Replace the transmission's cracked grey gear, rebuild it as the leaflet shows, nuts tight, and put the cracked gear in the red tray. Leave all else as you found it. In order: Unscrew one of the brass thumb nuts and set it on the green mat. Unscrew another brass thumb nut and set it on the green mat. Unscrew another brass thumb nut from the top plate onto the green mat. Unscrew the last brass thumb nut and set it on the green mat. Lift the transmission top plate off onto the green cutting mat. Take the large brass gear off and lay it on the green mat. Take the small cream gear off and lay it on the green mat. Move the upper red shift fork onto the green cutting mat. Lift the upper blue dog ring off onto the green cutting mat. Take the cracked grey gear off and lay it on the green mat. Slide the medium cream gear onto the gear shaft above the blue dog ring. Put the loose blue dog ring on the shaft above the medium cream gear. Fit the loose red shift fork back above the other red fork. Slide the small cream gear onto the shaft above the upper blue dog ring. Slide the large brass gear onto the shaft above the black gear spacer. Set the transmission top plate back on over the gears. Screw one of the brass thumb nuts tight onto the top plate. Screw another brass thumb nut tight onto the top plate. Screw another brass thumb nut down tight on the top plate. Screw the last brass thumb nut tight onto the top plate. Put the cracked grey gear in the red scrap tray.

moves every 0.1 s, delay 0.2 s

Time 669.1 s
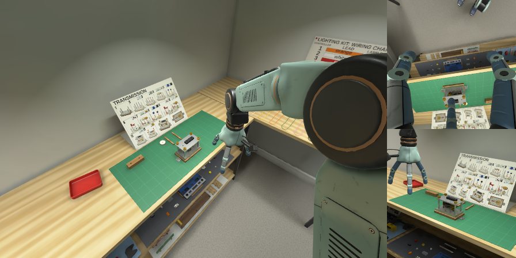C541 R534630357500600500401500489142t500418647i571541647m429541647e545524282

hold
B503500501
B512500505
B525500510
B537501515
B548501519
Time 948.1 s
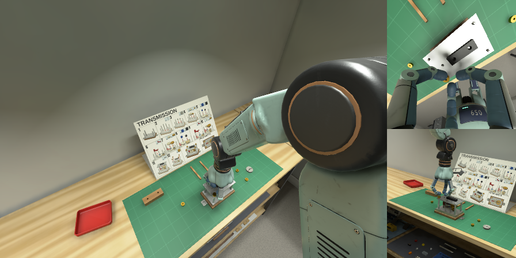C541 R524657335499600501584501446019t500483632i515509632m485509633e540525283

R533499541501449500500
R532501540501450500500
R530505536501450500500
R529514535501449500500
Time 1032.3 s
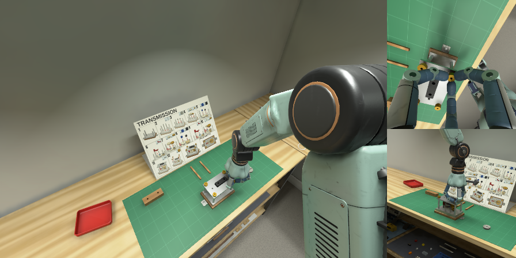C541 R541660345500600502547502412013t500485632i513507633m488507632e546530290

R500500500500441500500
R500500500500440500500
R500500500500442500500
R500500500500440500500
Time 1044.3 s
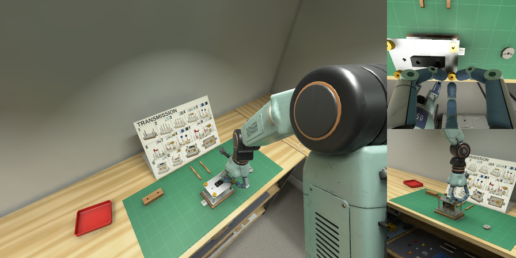C541 R541660345499600501599501512019t500483632i515508632m485509632e547530290

R500500500500440500500
R500500500500441500500
R500500500501440500500
R500500500501441500500
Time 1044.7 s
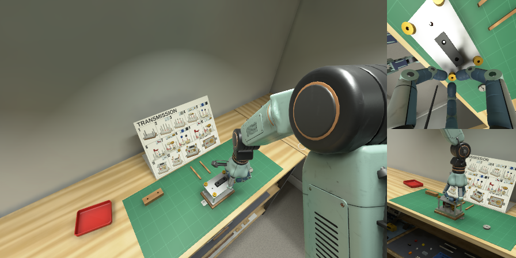C541 R541660345499600500543500590019t500483632i515509632m485509632e547530291

R500500500500441500500
R500500501500440500500
R500500500500441500500
R500500500500440499500
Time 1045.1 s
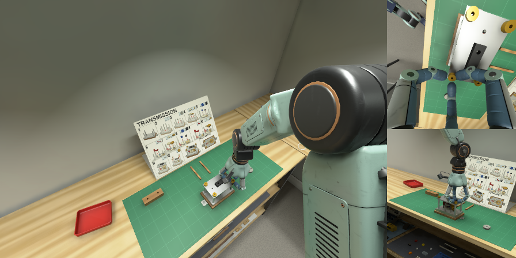C541 R541660345499600500456499590019t500483632i515509632m485509632e546530291

R500500500500441499500
R500500500500440500500
R500500500500441500500
R500500500500441500500
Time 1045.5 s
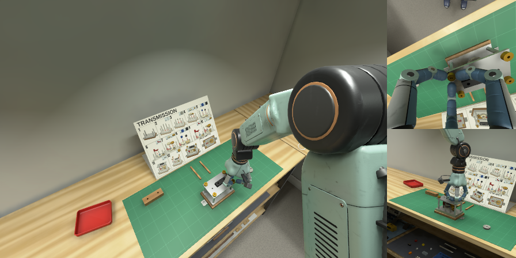C541 R541660345500600500402500522019t500483632i515509632m485509632e546530291

R500500500500440500500
R500500500501440500500t500505500i496498500m504497500
R500501500501440500500
R500502500500444500500
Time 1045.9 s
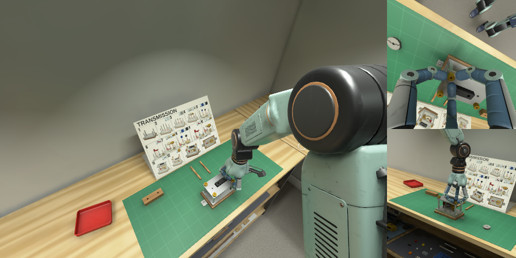C541 R541660345500600500422500438019t500483632i515509632m485509632e546530291

R500502500500465500500t500504500i496498500m504497500
R500501499500489500500t500499500i496498500m500500501
Rt500500499i499499499m502499499
Rt500503497i496498496m505498496
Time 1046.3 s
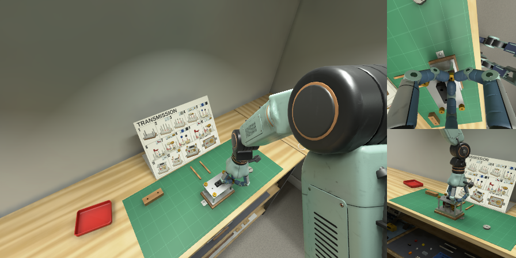C541 R541660346500600501485501401011t500487632i512507632m488507632e546530291

R499502500500505500500t500503498
R500501500500525500500m504498497
R500501500500547500500
R500501500499557500500i496499499
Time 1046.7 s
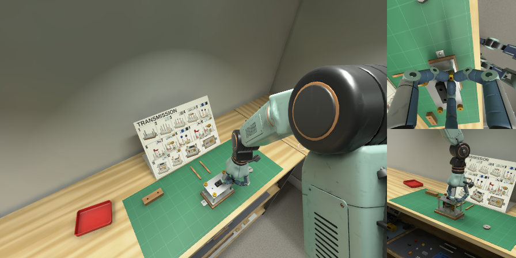C541 R541660345500600501484501401010t500486632i511506632m489506632e546530291

R500501500499560500500
R500501500500561500500
R500501500500561500500
R500501500500560500500
